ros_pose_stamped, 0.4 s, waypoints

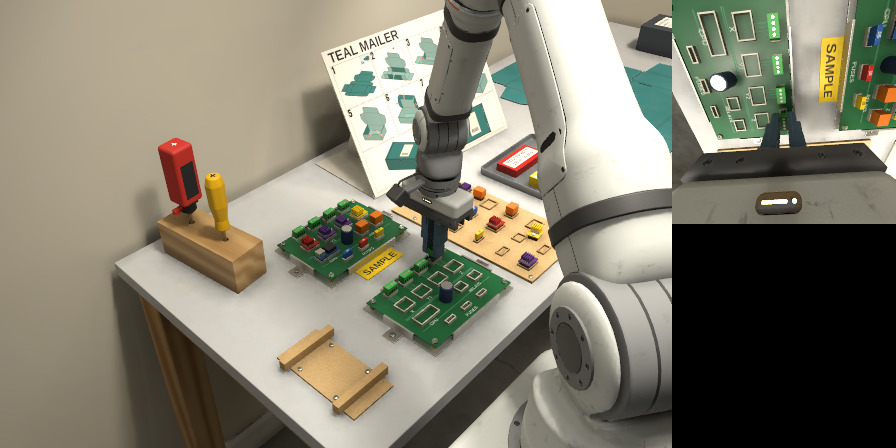R 471 -278 42, 0 0 -100, 100 0 0, 11. Base. Camera -37 409 715, 59 -55 -59, -70 -71 -4
pose: {position: {x: 0.4710, y: -0.2781, z: 0.0417}, orientation: {x: 0.706, y: 0.708, z: 0.000, w: 0.001}}
gripper: {position: 0.0107}
base: {forward: 0.0000, left: 0.0000, turn_left: 0.000}

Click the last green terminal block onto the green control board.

pose: {position: {x: 0.4694, y: -0.2791, z: 0.0348}, orientation: {x: 0.706, y: 0.708, z: 0.000, w: 0.000}}
gripper: {position: 0.0000}
